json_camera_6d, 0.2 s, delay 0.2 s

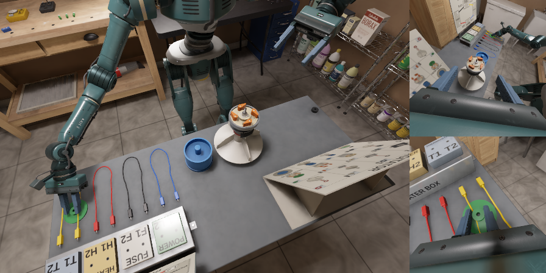R -459 255 634, 8 98 17, -100 8 0, 27. L 251 -241 529, -64 74 19, -61 -65 45, 87. Base. Camera 676, -3 -55 -83
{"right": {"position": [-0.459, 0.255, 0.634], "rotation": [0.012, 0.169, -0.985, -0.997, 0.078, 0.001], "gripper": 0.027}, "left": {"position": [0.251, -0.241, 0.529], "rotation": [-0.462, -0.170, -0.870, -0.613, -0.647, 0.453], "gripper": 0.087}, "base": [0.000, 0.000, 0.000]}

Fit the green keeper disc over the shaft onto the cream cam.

{"right": {"position": [-0.434, 0.226, 0.611], "rotation": [0.064, 0.166, -0.984, -0.989, 0.140, -0.040], "gripper": 0.021}, "left": {"position": [0.251, -0.241, 0.529], "rotation": [-0.462, -0.170, -0.870, -0.613, -0.647, 0.453], "gripper": 0.087}, "base": [0.000, 0.000, 0.000]}
